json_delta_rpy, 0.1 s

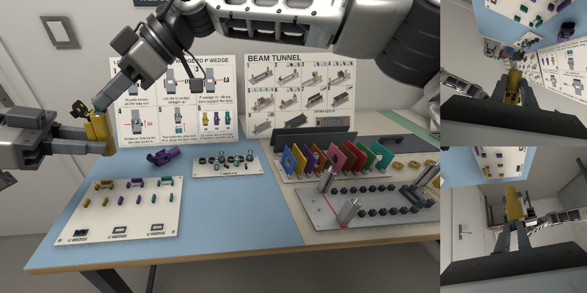R 445 151 274, -15 79 -59, -98 -18 0, 15. L 431 179 197, 24 -90 -35, 97 25 2, 28. Base. Camera 127 -10 396, 80 -9 -60, -11 -99 0

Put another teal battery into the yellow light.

{"right": {"grip": 0.00}, "left": {"grip": 0.00}}
